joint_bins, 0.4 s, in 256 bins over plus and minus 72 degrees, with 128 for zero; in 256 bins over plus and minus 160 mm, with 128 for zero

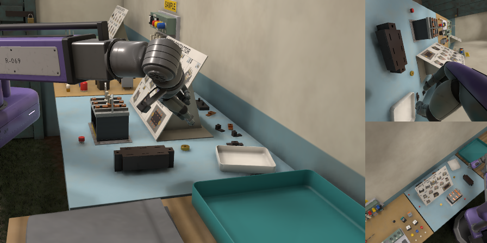R joints 20 96 63 51 -102 -148, 601 -32 162, 56 32 -76, -54 84 -4, 10, tips 15 27 122, 15 69 123, 6 36 86, -9 32 78, -18 32 70. Torso joints 618. Base. Camera 653 -950 479, -6 94 -34, 100 8 5

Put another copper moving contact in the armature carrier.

112 120 168 122 122 110 32 128 128 128 128 128 128 128 128 128 128 128 128 128 128 128 128 128 128 128
